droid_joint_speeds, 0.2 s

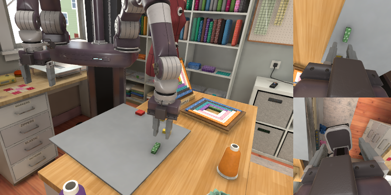R joints -18 2 45 107 0 27 18, 332 -104 861, 0 0 -100, 0 -100 0, 94. L joints 28 47 23 77 -2 34 -38, 442 400 768, -2 1 -100, -20 -98 -1, 31. Torso joints 639. Base. Camera 967 407 1130, -90 -11 -41, -15 99 5

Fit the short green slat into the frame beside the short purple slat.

[0.00, 0.00, 0.00, 0.00, 0.00, 0.00, 0.00, 0.00, -0.17, 0.18, -0.06, -0.19, 0.06, 0.07, -0.15, 0.67, 0.000, 0.000, 0.000, 0.00]
